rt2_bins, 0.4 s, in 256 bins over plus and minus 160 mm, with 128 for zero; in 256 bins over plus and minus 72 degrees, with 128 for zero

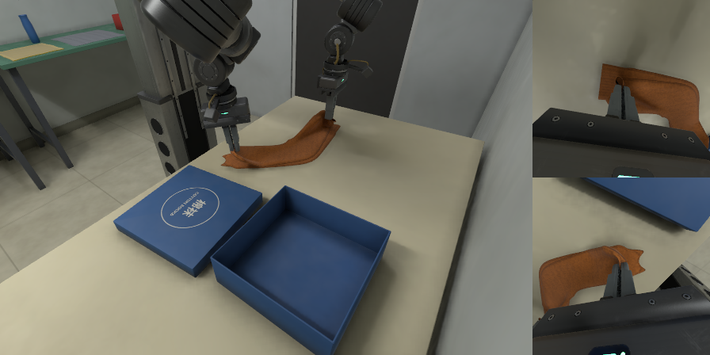R 259 -125 54, 7 6 -100, -77 -63 -9, 3. L 389 167 54, 1 -8 -100, 9 -99 8, 3. Base. Camera 701 -571 443, -48 62 -63, 81 58 -4

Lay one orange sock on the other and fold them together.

0 114 128 107 128 128 128 202 118 138 107 128 128 128 202 128 128 128
